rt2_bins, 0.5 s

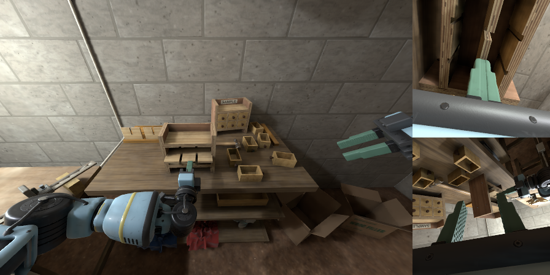R 476 -382 1097, 31 63 -71, -89 45 1, 44. L 597 55 927, 100 -2 0, 0 0 100, 0. Base. Head -1 35. Camera 201 -2 1331, 82 -2 -57, -2 -100 0

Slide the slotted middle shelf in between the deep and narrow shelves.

0 128 128 128 128 128 128 153 137 128 128 128 128 128 255 128 128 128 128 128
